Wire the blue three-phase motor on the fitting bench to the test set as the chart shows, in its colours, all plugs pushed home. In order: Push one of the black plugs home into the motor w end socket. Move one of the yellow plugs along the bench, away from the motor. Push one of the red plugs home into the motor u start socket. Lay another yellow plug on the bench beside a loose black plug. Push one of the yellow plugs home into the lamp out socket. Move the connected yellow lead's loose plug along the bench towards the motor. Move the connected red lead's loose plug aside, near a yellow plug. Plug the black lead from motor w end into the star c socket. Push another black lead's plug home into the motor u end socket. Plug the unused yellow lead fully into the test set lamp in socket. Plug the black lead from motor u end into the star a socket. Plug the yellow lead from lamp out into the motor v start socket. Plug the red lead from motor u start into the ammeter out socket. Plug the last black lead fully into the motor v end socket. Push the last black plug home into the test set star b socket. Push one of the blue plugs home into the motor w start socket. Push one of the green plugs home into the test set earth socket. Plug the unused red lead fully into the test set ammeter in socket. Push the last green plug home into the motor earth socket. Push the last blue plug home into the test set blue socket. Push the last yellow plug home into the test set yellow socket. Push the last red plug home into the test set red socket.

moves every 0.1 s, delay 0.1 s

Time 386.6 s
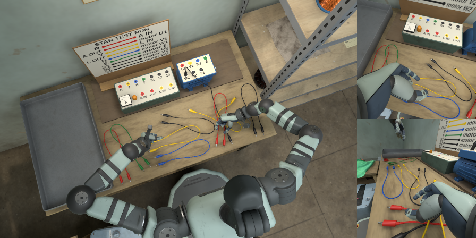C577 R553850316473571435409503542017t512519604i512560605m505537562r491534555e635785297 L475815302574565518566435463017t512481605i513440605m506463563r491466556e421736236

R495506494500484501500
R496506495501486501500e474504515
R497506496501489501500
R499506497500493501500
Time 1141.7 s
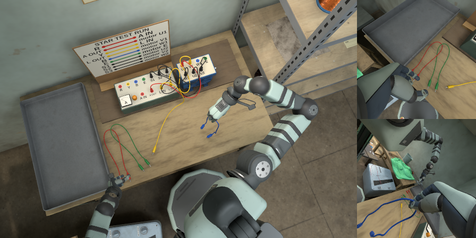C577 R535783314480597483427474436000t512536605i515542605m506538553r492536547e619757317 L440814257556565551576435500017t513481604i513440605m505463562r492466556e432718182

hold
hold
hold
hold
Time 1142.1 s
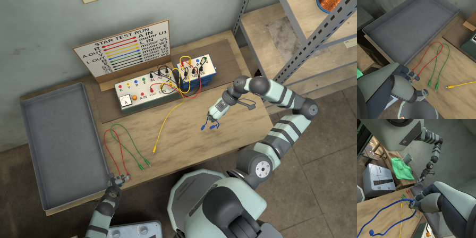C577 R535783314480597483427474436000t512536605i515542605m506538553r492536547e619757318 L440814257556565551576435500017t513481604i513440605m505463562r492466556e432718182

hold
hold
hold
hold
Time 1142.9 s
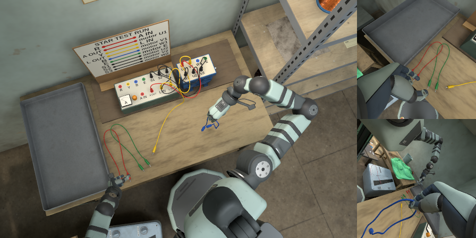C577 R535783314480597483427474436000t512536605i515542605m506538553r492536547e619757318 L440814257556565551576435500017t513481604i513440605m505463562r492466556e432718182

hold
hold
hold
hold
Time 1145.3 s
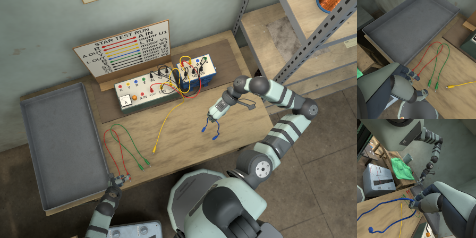C577 R535783314480597483427474436000t512536605i515542605m506538553r492536547e619757318 L440814257556565551576435500017t513481604i513440605m505463562r492466556e432718182

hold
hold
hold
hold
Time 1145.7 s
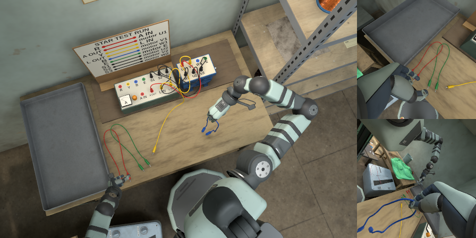C577 R535783314480597483427474436000t512536605i515542605m506538553r492536547e619757318 L440814257556565551576435500017t513481604i513440605m505463562r492466556e432718182

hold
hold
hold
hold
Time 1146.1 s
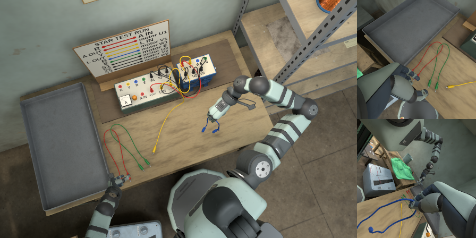C577 R535783314480597483427474436000t512536605i515542605m506538553r492536547e619757318 L440814257556565551576435500017t513481604i513440605m505463562r492466556e432718182

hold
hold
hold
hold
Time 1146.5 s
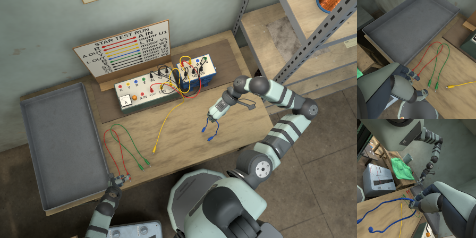C577 R535783314480597483427474436000t512536605i515542605m506538553r492536547e619757318 L440814257556565551576435500017t513481604i513440605m505463562r492466556e432718182

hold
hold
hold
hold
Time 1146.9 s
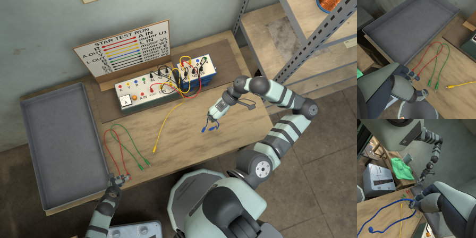C577 R535783314480597483427474436000t512536605i515542605m506538553r492536547e619757318 L440814257556565551576435500017t513481604i513440605m505463562r492466556e432718182

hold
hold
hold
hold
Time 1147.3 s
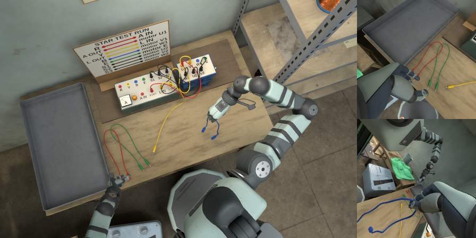C577 R535783314480597483427474436000t512536605i515542605m506538553r492536547e619757318 L440814257556565551576435500017t513481604i513440605m505463562r492466556e432718182

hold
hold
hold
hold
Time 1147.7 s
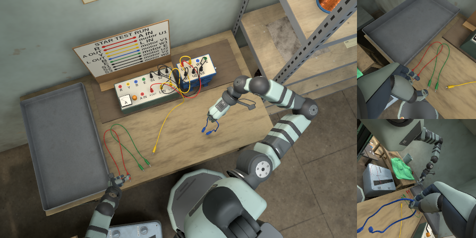C577 R535783314480597483427474436000t512536605i515542605m506538553r492536547e619757318 L440814257556565551576435500017t513481604i513440605m505463562r492466556e432718182

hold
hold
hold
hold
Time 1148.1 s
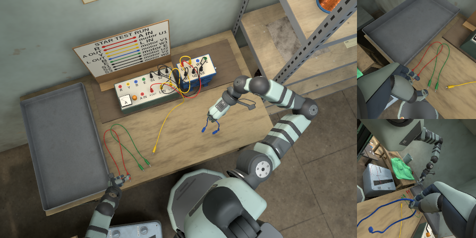C577 R535783314480597483427474436000t512536605i515542605m506538553r492536547e619757318 L440814257556565551576435500017t513481604i513440605m505463562r492466556e432718182

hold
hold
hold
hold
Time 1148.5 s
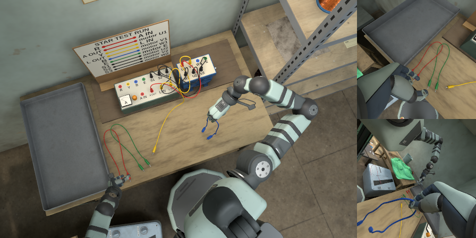C577 R535783314480597483427474436000t512536605i515542605m506538553r492536547e619757318 L440814257556565551576435500017t513481604i513440605m505463562r492466556e432718182

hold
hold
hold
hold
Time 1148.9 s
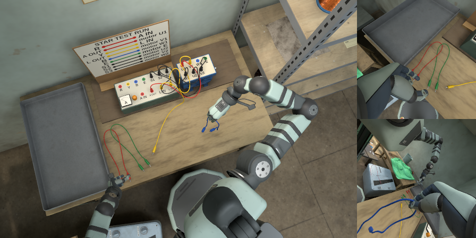C577 R535783314480597483427474436000t512536605i515542605m506538553r492536547e619757318 L440814257556565551576435500017t513481604i513440605m505463562r492466556e432718182

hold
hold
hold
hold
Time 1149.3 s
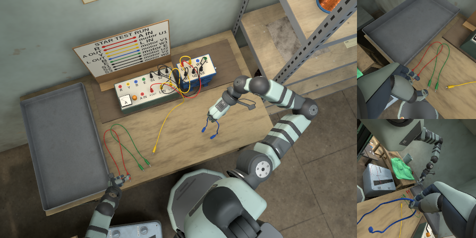C577 R535783314480597483427474436000t512536605i515542605m506538553r492536547e619757318 L440814257556565551576435500017t513481604i513440605m505463562r492466556e432718182

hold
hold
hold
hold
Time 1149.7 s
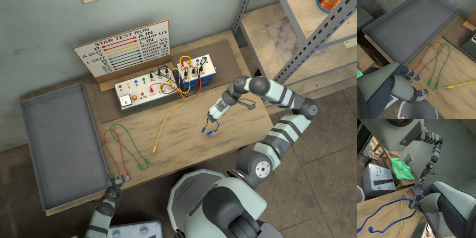C577 R535783314480597483427474436000t512536605i515542605m506538553r492536547e619757318 L440814257556565551576435500017t513481604i513440605m505463562r492466556e432718182

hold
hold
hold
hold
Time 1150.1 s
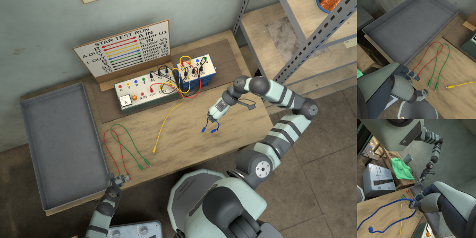C577 R535783314480597483427474436000t512536605i515542605m506538553r492536547e619757318 L440814257556565551576435500017t513481604i513440605m505463562r492466556e432718182

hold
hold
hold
R500506499500499500500
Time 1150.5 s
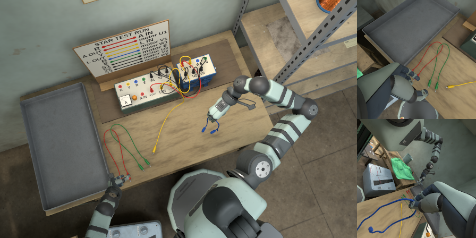C577 R535783314480597483427474436000t512536605i515542605m506538553r492536547e619757318 L440814257556565551576435500017t513481604i513440605m505463562r492466556e432718182

R500514499
R501517499
R500517499e502499497
R497515499e500497500
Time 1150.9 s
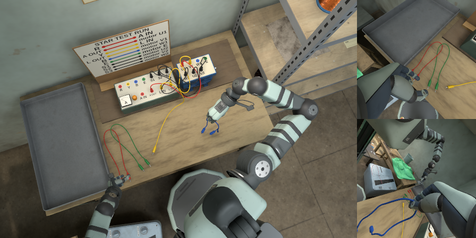C577 R535789315480597483428474436000t512536605i515542605m506538553r492536547e620758317 L440815257556565551576435500017t513481604i513440605m505463562r492466556e432718182

R493513500
R486513503
R482515505
R485518509501502499500
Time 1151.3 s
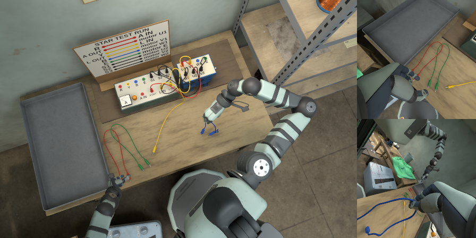C577 R531796316481597483428474436000t512536605i515542605m506538553r492536547e618756319 L440814257556565551576435500017t513481604i513440605m505463562r492466556e432718182

R492521512502504498500
R499522515503505497500
R503523517503505497500
R505523517502505497500
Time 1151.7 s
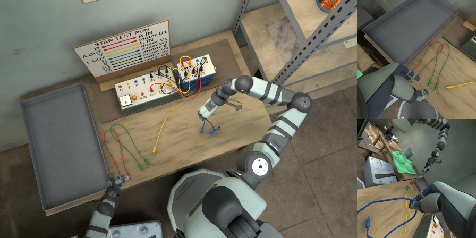C577 R528806322484598486423479439000t512536605i515542605m506538553r492536547e614756322 L440815257556565551576435500017t513481604i513440605m505463562r492466556e432718182

R505523517502504497500
R506522517502504497500
R507522516502504497500
R508522516503505497500
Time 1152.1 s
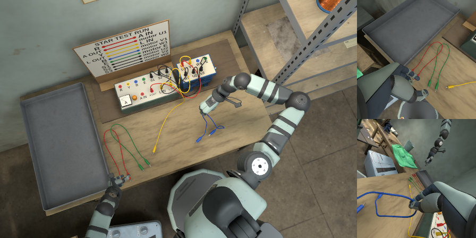C577 R530816330487599489419484444000t511536605i515542605m506538553r492536547e613756323 L440815257556565551576435500017t513481604i513440605m505463562r492466556e432718182

R509523517503505497500
R509522517502504497500
R508521517502504497500
R509521518502504497500
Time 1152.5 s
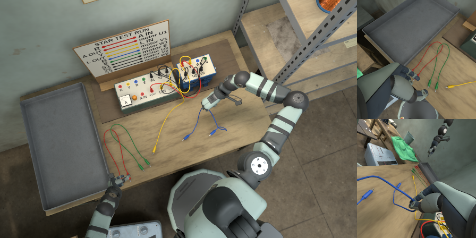C577 R534827338491599493415489449000t511536605i515542605m506538553r492536547e612757324 L440814257556565551576435500017t513481604i513440605m505463562r492466556e432718182

R509521518503505497500
R509521517503505497500
R510520518502504497500
R510518518502504497500
